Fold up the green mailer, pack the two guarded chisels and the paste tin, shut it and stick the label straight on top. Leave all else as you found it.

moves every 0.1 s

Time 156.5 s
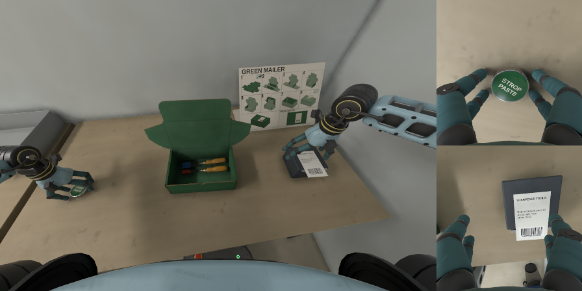C552 R580605325500600507600500501112t519434631i519566631m481566631r481434631e626541260 L367637303500600500590500543065t519541631i519459631m481459631r481541631e376555231 E500552

hold
hold
L500499499
hold
hold
L501499499
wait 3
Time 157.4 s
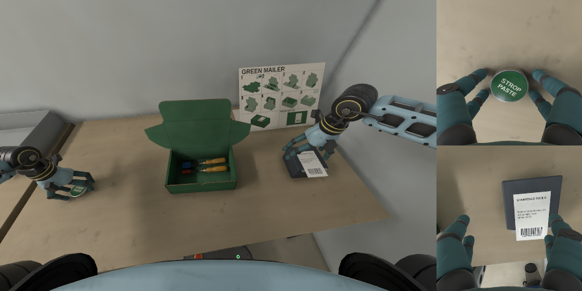C552 R580605325500600507600500501112t519434631i519566631m481566631r481434631e626541260 L367637303500600500590500543066t519541631i519459631m481459631r481541631e375555231 E500552

Lt500495500i500505500m500505500r500495500
hold
Lt500495500i500505500m500505500r500495500
Lt500495500i500505500m500505500r500495500
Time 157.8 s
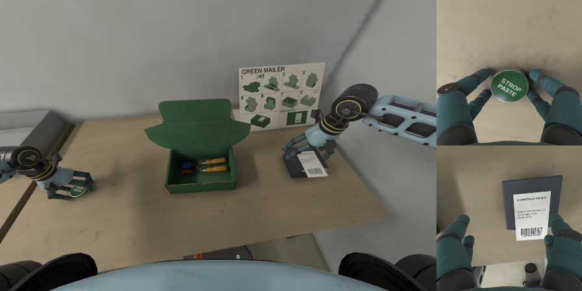C552 R580605325500600507600500501112t519434631i519566631m481566631r481434631e626541260 L367637303500600500590500543056t519536631i519464631m481464631r481536631e375555231 E500552

Lt500495500i500505500m500505500r500495500
Lt500495500i500505500m500505500r500495500
Lt500495500i500505500m500505500r500495500
Lt500495500i500505500m500505500r500495500
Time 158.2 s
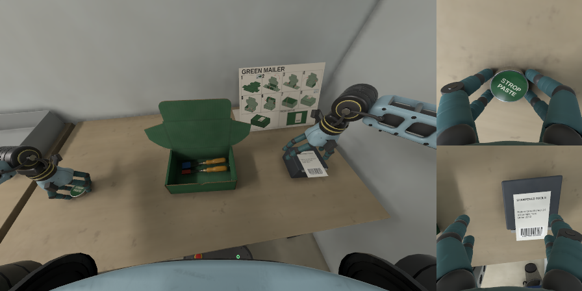C552 R580605325500600507600500501112t519434631i519566631m481566631r481434631e626541260 L367637303500600500590500543045t519530631i519469631m481468631r481531631e375555231 E500552

Lt500495500i500505500m500505500r500495500
Lt500499500i500501500m500501500r500499500
Lt500496499i500507499m500507499r500493499
Lt500492498i500513497m500513497r500487497
Lt500490498i500516496m500517496r500484496
Lt500491498
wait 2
L501490500
L501479500
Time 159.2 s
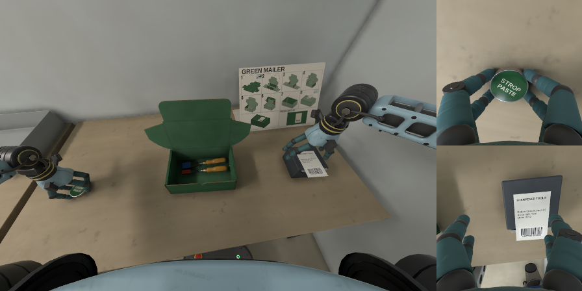C552 R580605325500600507600500501112t519434631i519566631m481566631r481434631e626541260 L367637303500600500590500543040t519528631i519471631m481470631r481529631e376555231 E500552

L503461500
L509450500500501500500
L526452500500504500500
L544463502500506500500
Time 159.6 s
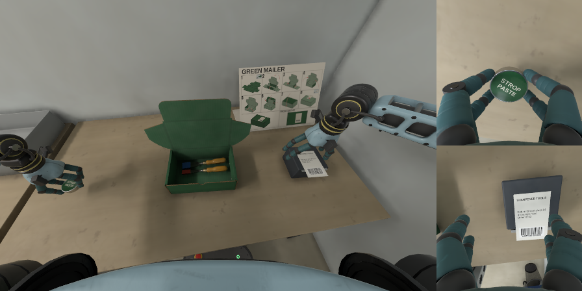C552 R580605325500600507600500501112t519434631i519566631m481566631r481434631e626541260 L370623303500600500591500542040t519528631i519471631m481470631r481529631e376555228 E500552

L559476503500508500500
L567485504499509500500
L571489505499510500500
L572491504499510499500
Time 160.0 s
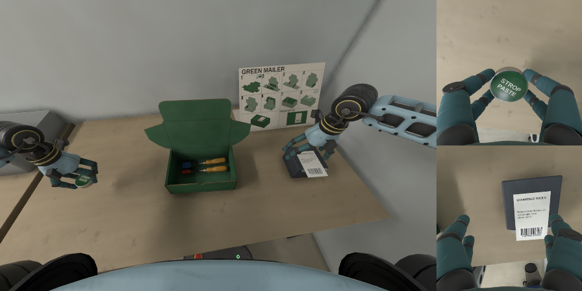C552 R580605325500600507600500501112t519434631i519566631m481566631r481434631e626541260 L389617305499600500594501534040t519528631i519471631m481470631r481529631e375554230 E500552

L573492504500510499500
L573492503500510499500
L573493503500510499500
L573492504500509499500
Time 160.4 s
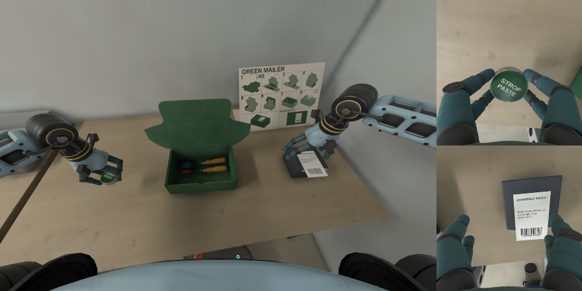C552 R580605325500600507600500501112t519434631i519566631m481566631r481434631e626541260 L411614306499600500597501524040t519528631i519471631m481470631r481529631e375552240 E500552

Re499500501 L573493504500509499500e509485552
L573493504500509499500
L572494504500508499500
L572495503501506499500
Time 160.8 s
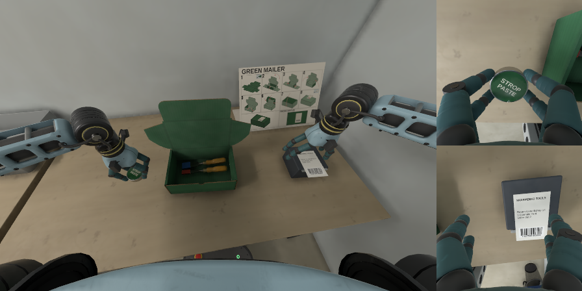C552 R580605325500600507600500501112t519434631i519566631m481566631r481434631e626541260 L434612308499600500599501514040t519528631i519471631m481470631r481529631e379547257 E500552

L573496503502504499500
L573497503502503499500e537484560
L573498504502502499500e544485559
L573499504502502499500
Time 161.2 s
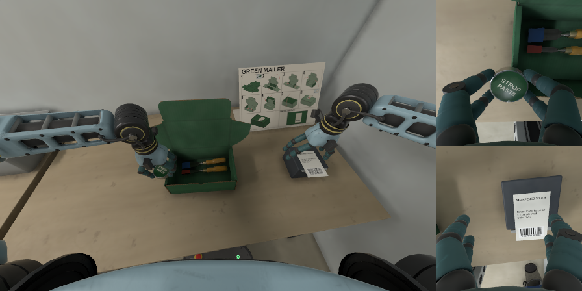C552 R580605325500600507600500501112t519434631i519566631m481566631r481434631e626541260 L457611310499600502599501510040t519528631i519471631m481470631r481529631e390542276 E500552

L571503504502502499500
L567509503502502499500
L551521502
L533533500
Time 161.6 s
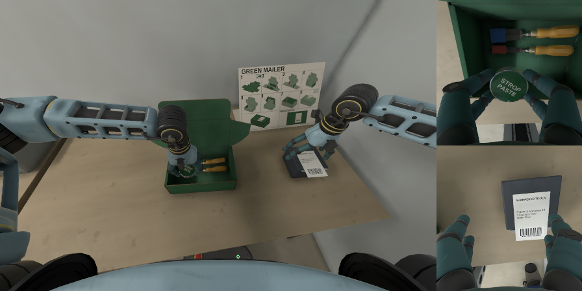C552 R580605325500600507600500501112t519434631i519566631m481566631r481434631e625541259 L477614312498600504600501508040t519528631i519471631m481470631r481529631e406541292 E500552

L516541499
L506545498
L502540498501500499500e509517506
L500533498e506513504
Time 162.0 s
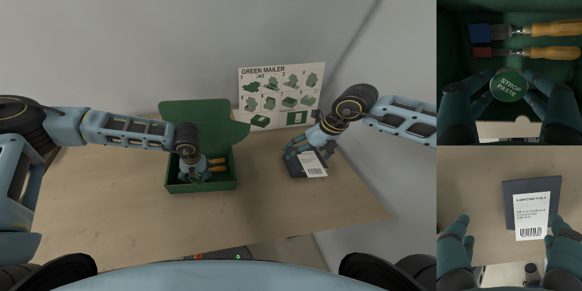C552 R580605325500600507600500501112t519434631i519566631m481566631r481434631e625541259 L482625312499600504600501508040t519528631i519471631m481470631r481529631e411547295 E500552

L500526499
L500522499
L499515499
hold
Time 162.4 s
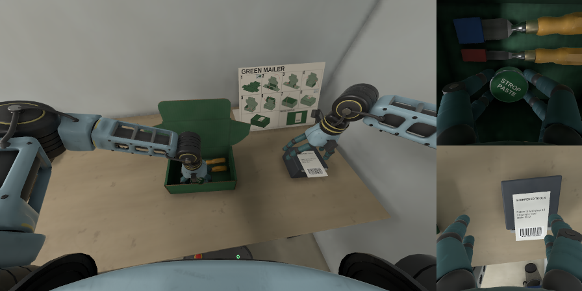C552 R580605325500600507600500501112t519434631i519566631m481566631r481434631e625541259 L482634312499600505600501508040t519528631i519471631m481470631r481529631e413550296 E500552

L499502499
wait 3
Lt500494499i500511498m500512498r500488498
Lt500498499i500504499m500504499r500496499
Lt500501500i500499500m500499500r500501500
Lt500503500i500497500m500497500r500503500
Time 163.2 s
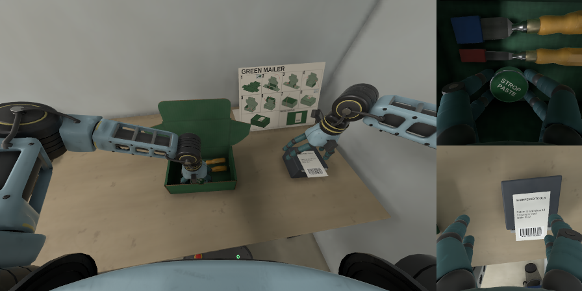C552 R580605325500600507600500501112t519434631i519566631m481566631r481434631e625541259 L482635312499600505600500508043t519529631i519470631m481469631r481531631e413551296 E500552

Lt500505500i500495500m500495500r500505500
Lt500507500i500494500m500494500r500506500
Lt500505500m500497500r500504500
Li500498500r500502500
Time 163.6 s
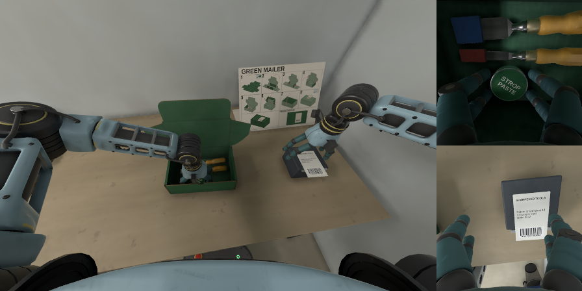C552 R580605325500600507600500501112t519434631i519566631m481566631r481434631e625541259 L482635312499600505600500508054t519535631i519465631m481464631r481536631e413551296 E500552

Li500499500
hold
L499499499
L499498499
L499496499
L500487498
L500476496
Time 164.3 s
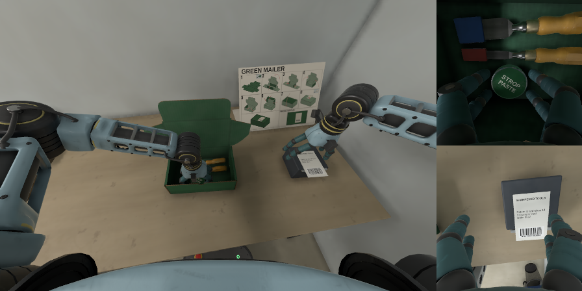C552 R580605325500600507600500501112t519434631i519566631m481566631r481434631e625541259 L482634312499600505600500508055t519536631i519464631m481464631r481536631e412550296 E500552

L500462494
L500453492
L500445491
L499444491
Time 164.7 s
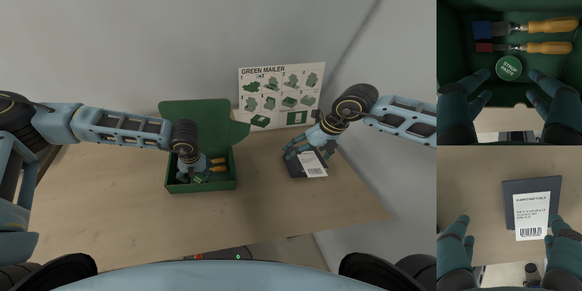C552 R580605325500600507600500501112t519434631i519566631m481566631r481434631e625541259 L482620310500600505600500508055t519536631i519464631m481464631r481536631e410544294 E500552

L499458493e495479494
L499476495
hold
hold
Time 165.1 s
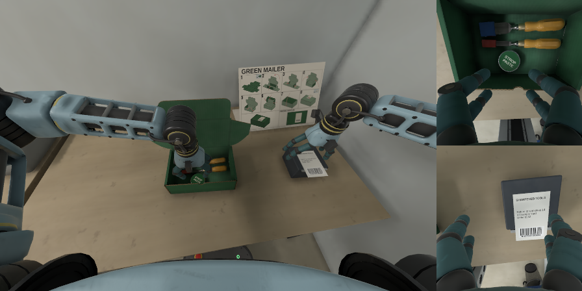C552 R580605325500600507600500501112t519434631i519566631m481566631r481434631e625541260 L482610309499600505600500508055t519536631i519464631m481464631r481536631e409539293 E500552

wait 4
L499500499
hold
hold
B496500501
B485502504
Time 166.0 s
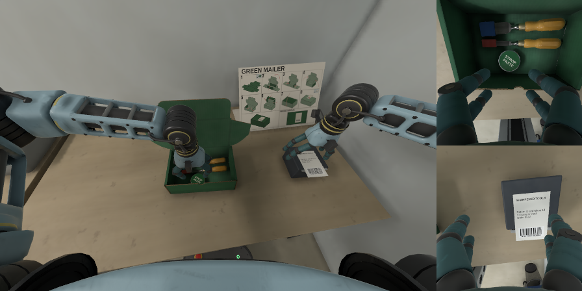C552 R580605324500600507600500501112t519434631i519566631m481566631r481434631e625541259 L482610308499600505600500508055t519536631i519464631m481464631r481536631e409538292 E500552

B470504508
B456505512
B446506515
B443507515
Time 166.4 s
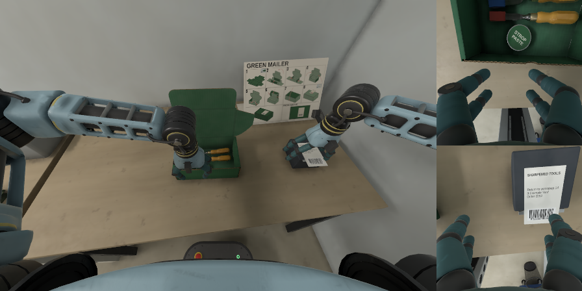C552 R580605324500600507600500501112t519434631i519566631m481566631r481434631e626541258 L482610308499600505600500508055t519536631i519464631m481464631r481536631e408538292 E500552

B447506514
B457505512
B470504509
B486502504
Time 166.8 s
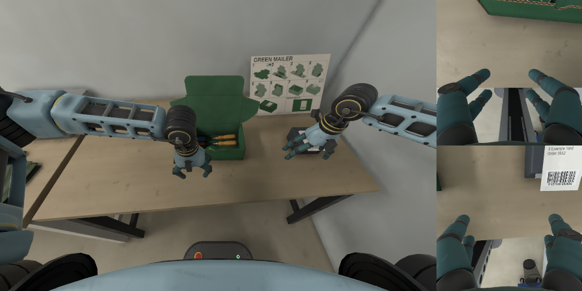C552 R580605326500600507600500501112t519434631i519566631m481566631r481434631e625541261 L482610310499600505600500508055t519536631i519464631m481464631r481536631e409539293 E500552

hold
L500501503
hold
hold
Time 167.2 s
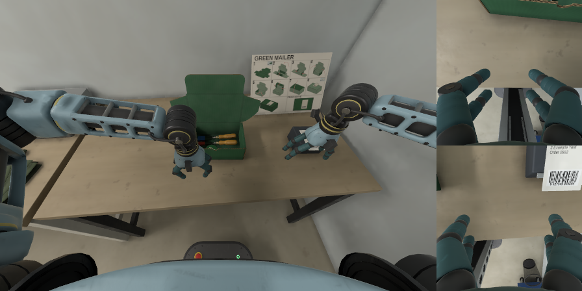C552 R580606325500600507600500501112t519434631i519566631m481566631r481434631e625541259 L482610309499600505600500508055t519536631i519464631m481464631r481536631e408538292 E500552

hold
hold
hold
hold
